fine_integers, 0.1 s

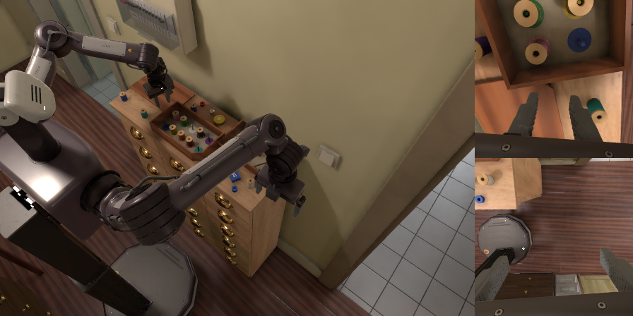R 348 -530 279, 0 0 -100, 0 -100 0, 110. L 547 149 93, 4 10 -99, -94 35 0, 37. Base. Camera -35 -699 1087, 44 35 -83, 59 -81 -2
34780,-52990,27895,-31380,-4,27,11000,54729,14888,9304,-17435,24986,925,3705,0,0,0

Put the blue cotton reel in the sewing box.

34874,-52837,27937,-31386,-2,34,11000,53852,20370,9238,-19100,24098,809,3705,-1,3,-5
